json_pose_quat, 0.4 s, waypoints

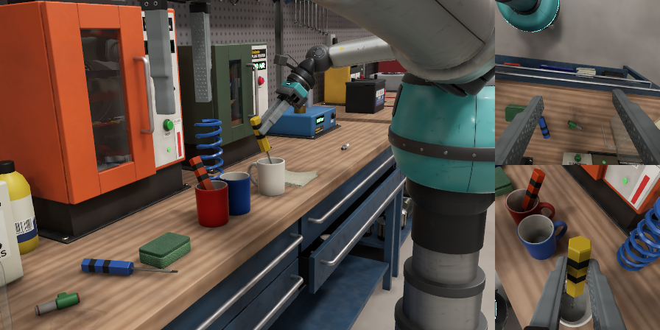R 407 -348 171, 55 45 -70, 65 -76 1, 22. L 295 267 327, 0 0 -100, 0 100 0, 80. Camera 66 716 384, 32 -91 -26, -94 -33 -4
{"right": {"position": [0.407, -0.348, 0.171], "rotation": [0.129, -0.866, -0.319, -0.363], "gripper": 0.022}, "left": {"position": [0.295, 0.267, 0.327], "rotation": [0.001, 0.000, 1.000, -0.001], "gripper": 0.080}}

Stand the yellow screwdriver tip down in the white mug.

{"right": {"position": [0.403, -0.349, 0.128], "rotation": [0.128, -0.866, -0.319, -0.363], "gripper": 0.000}}
